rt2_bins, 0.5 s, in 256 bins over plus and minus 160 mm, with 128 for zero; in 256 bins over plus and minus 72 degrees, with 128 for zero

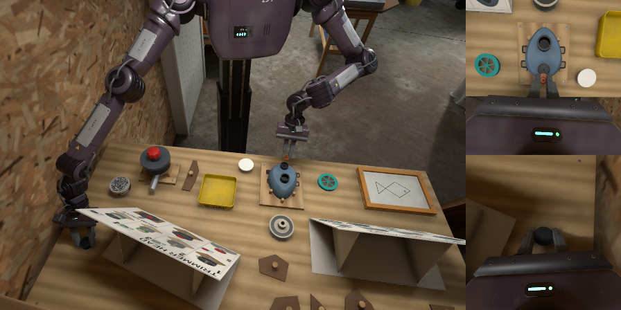R 542 -653 19, 54 -9 -84, -15 -99 0, 38. L 392 95 129, 31 -12 -94, -37 -93 0, 11. Base. Camera 950 -258 902, -60 15 -78, 21 98 3

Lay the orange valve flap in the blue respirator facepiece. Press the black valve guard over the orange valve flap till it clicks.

0 128 128 128 128 128 128 202 140 123 118 128 128 128 255 128 128 128
